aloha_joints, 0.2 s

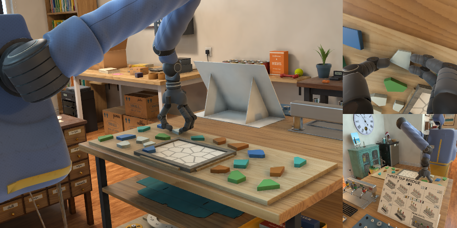R joints 116 5 -126 101 -54 20 -106, 721 88 865, 0 -2 -100, 34 -94 2, 45, tips 0 -34 159, 15 33 160, -15 33 161. Torso joints 616. Camera -273 -1322 1341, 55 80 -23, 81 -58 -6
[2.031, 0.085, -2.201, 1.760, -0.938, 0.341, -1.848, 0.29, 0.000, -0.034, 0.159, 0.015, 0.033, 0.160, -0.015, 0.033, 0.161, 0.616]

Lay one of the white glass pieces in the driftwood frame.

[2.030, 0.085, -2.201, 1.759, -0.938, 0.341, -1.849, 0.19, 0.000, -0.030, 0.158, 0.015, 0.030, 0.160, -0.015, 0.030, 0.160, 0.616]
